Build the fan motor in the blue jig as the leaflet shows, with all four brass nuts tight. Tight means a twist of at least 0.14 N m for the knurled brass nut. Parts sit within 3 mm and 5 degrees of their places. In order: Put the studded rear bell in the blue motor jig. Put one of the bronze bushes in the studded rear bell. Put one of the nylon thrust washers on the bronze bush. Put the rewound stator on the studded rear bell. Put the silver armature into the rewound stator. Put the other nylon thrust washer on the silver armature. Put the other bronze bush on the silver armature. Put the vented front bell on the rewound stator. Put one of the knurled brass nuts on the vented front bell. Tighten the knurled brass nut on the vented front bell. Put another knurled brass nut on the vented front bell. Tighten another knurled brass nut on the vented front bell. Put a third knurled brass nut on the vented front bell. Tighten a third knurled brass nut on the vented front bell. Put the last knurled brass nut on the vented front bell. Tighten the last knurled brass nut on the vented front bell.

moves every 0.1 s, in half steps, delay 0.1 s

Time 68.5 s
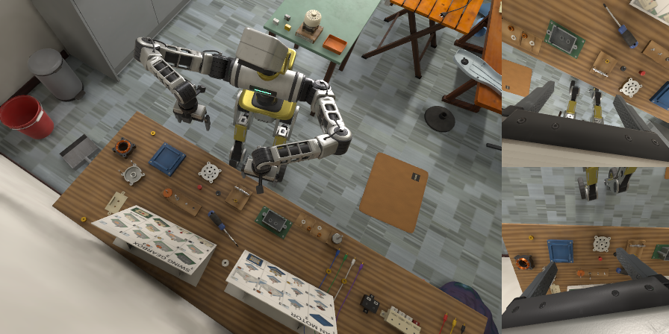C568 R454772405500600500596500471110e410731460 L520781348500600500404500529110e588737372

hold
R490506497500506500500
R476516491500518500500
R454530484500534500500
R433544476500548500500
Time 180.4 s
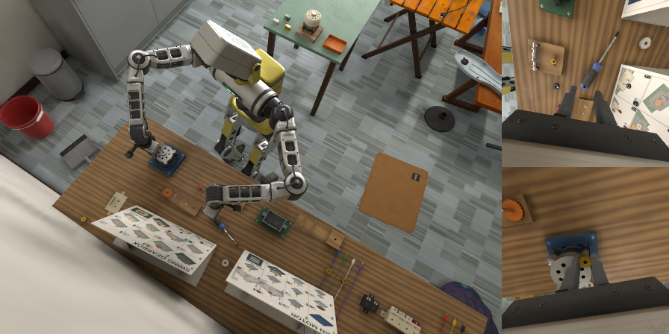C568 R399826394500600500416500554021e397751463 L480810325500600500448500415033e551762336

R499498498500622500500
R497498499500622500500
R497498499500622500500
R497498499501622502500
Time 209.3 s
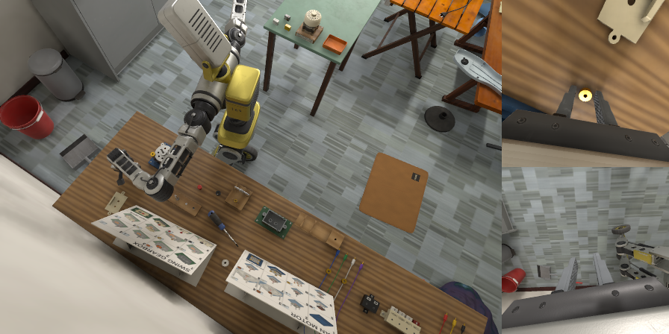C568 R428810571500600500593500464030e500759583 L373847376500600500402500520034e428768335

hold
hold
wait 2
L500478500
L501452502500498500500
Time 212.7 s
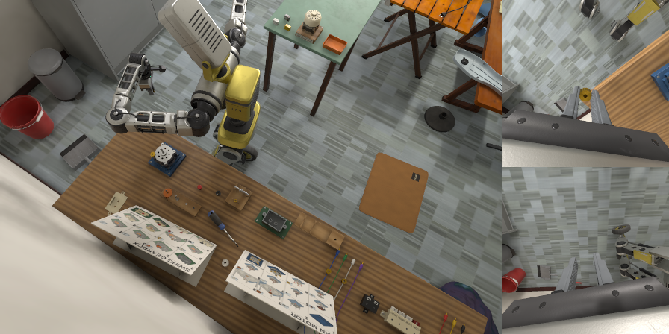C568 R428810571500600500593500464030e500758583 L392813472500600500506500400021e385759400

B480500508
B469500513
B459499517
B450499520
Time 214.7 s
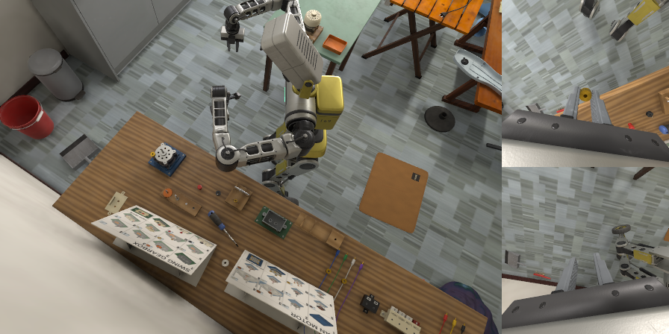C568 R488810537500600500599500489030e554758568 L478813433500600500531500405021e489759362

B528501540
B535502553
R497500497 L499500496 B542502563
B547503570
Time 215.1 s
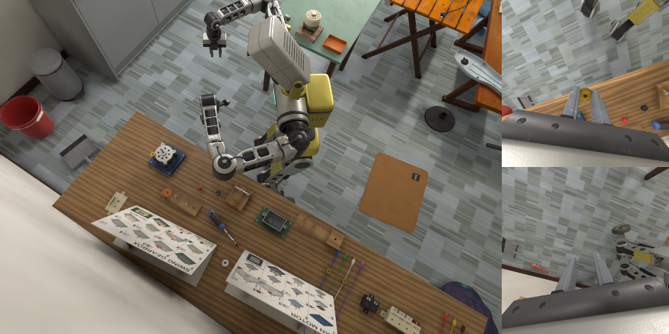C568 R463810525500600500600500502030e530758564 L467813420500600500543500410021e487759353

B549503573
B549504574
L502500499 B548504572
B545503567
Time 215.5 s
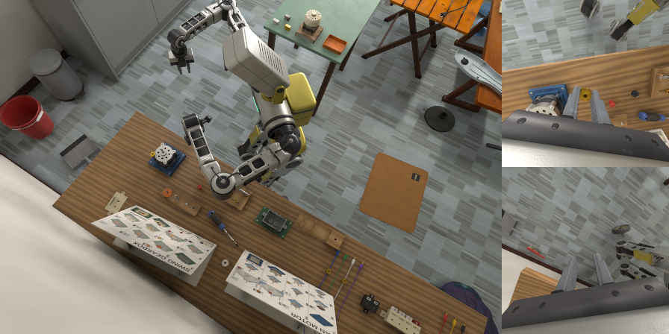C568 R426810497500600500597500524030e483758550 L452813396500600500562500421021e487759335

B540502559
B532501549
B523501536
B514501521
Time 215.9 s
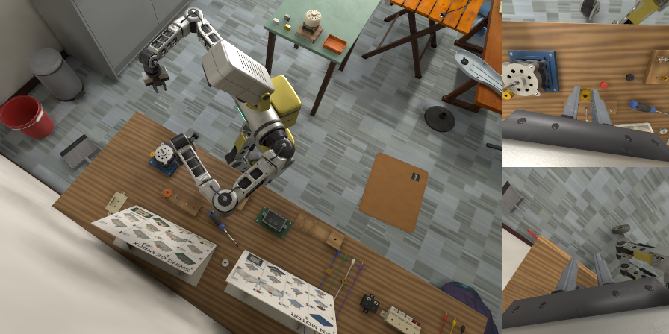C568 R401810469500600500591500541030e442758528 L444814374500600500575500433021e490759318

R503498503 L501498504
R501500504
R501500504
hold
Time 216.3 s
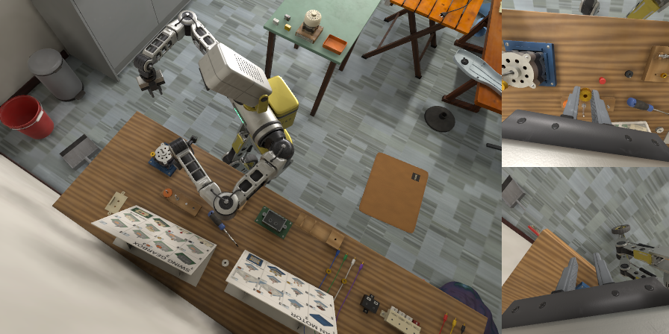C568 R399810467500600500591500542030e440758526 L444813373500600500575500434021e490759317

hold
hold
hold
L490502514500490500500
L478506529500480500500
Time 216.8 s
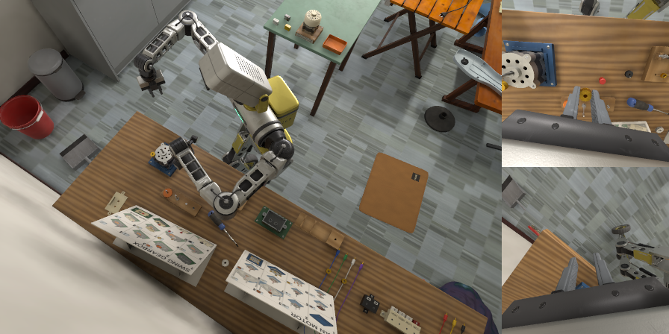C568 R399810467500600500591500542030e440758527 L444813372500600500575500434021e490759317

L470510542500472500500
L464512548500466500500
L461512553500464500500
L461510553500464500500
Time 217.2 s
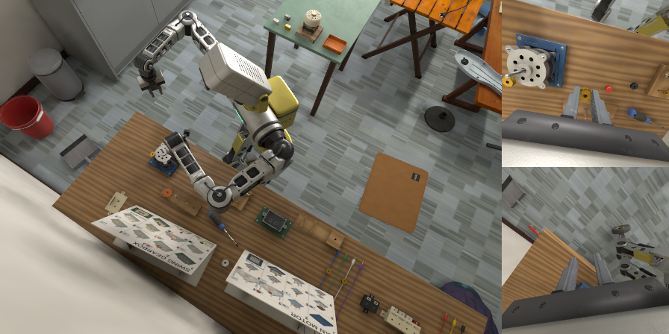C568 R399810467500600500591500542030e440758527 L438815380500600500587500450021e483759324

L461512553501464502500
L461514553501464502500
L463518553500464500500
L464520550500466500500
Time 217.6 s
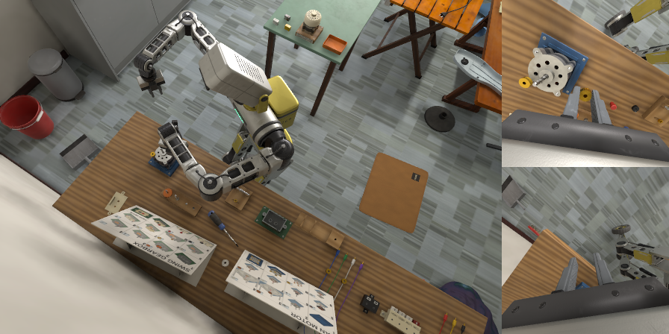C568 R399810467500600500591500542030e440758527 L430818392500600500597500475021e475761336

L470518542501472502500
L476514529501478502500
L486510515
L496504506500496500500
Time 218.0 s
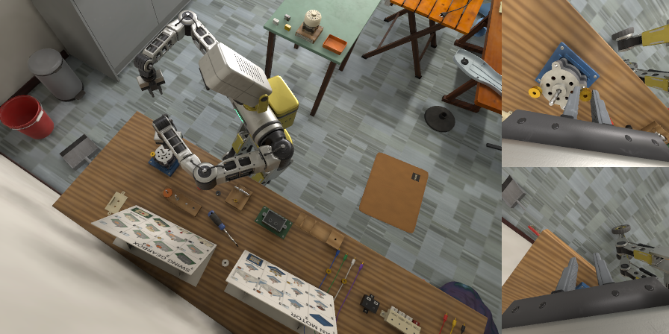C568 R399810467500600500591500542030e440758527 L423822401500600500600500498021e470763347

hold
hold
L500506494
L501512489
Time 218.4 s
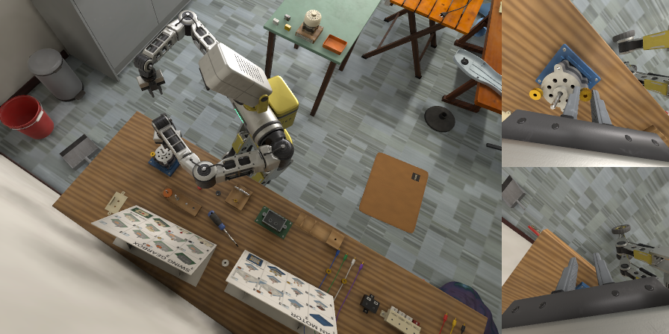C568 R399810467500600500591500542030e440758527 L423822401500600500600500499021e470763347

L501516491
L501514496
L499512498
L500510500
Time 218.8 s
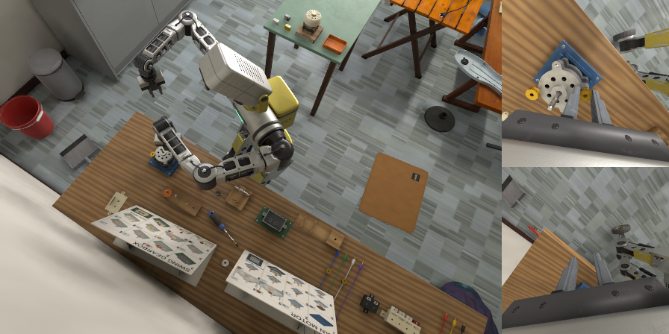C568 R399810467500600500591500542030e440758527 L423825400500600500600500498021e470765346

hold
L500504500500508500500
L500504500500550500500
L500504500500596500500
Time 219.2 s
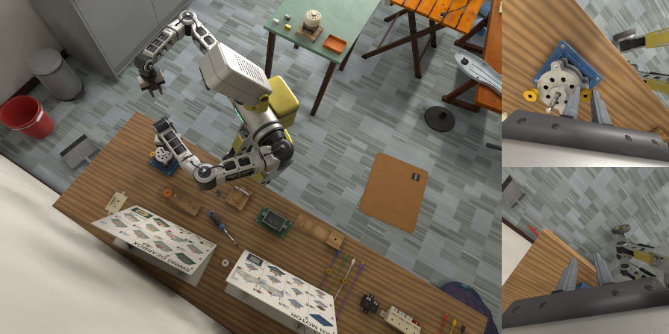C568 R399810467500600500591500542030e440758527 L423826400500600500600500496021e470765346

L500504500500618500500
L500504500500622500500
L500504500500622500500
L500504500500624500500
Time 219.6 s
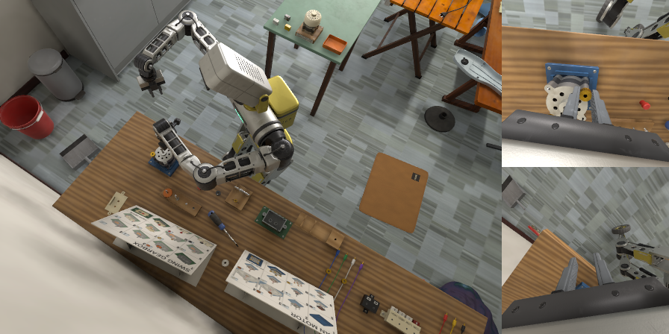C568 R399810467500600500591500542030e440758527 L423826400500600500569500428021e470765346

L500504500500624500500
L500504500500624500500
L500504500500624500500
L500504500500622500500
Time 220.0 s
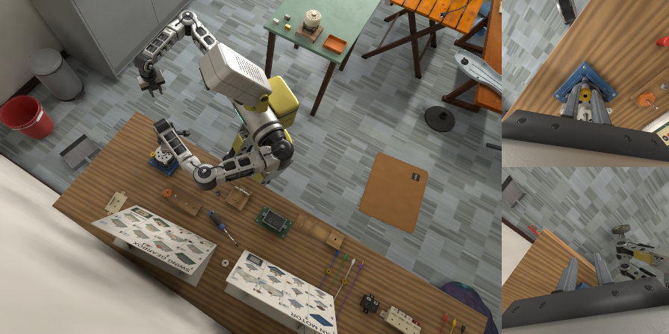C568 R399810467500600500591500542030e440758527 L423826400500600500475500403021e470765346

L500504500500622500500
L500504500500624500500
L500504500500624500500
L500504500500624500500
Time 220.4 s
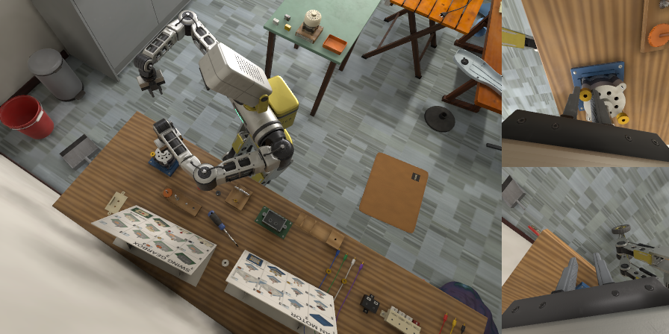C568 R399810467500600500591500542030e440758527 L423826400500600500409500458021e470766346

L500504500500624500500
L500504500500624500500
L500504500500622500500
L500504500500622500500
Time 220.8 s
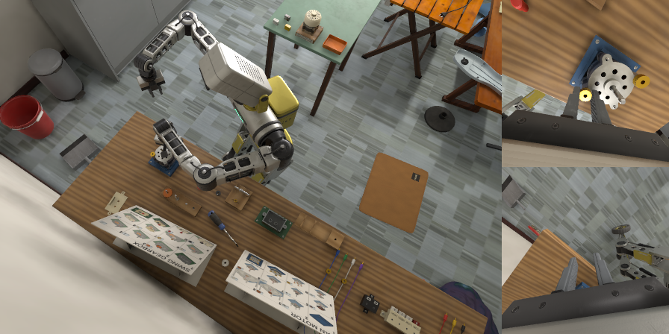C568 R399810467500600500591500542030e440758527 L423826400500600500406500535021e470766346

L500504500500624500500
L500504500500624500500
L500504500500624500500
L500504500500624500500
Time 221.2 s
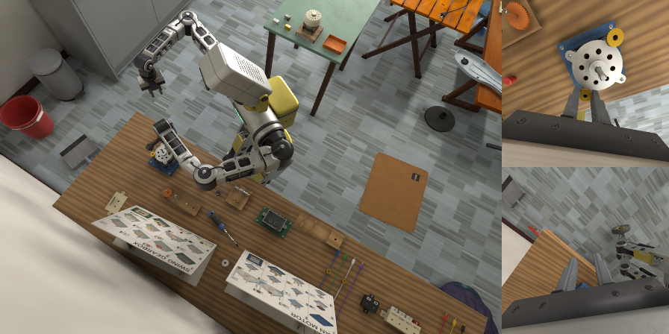C568 R399810467500600500591500542030e440758527 L423826400500600500480500598021e470766346

L500504500500622500500
L500504500500614500500
L500504500500574500500
hold
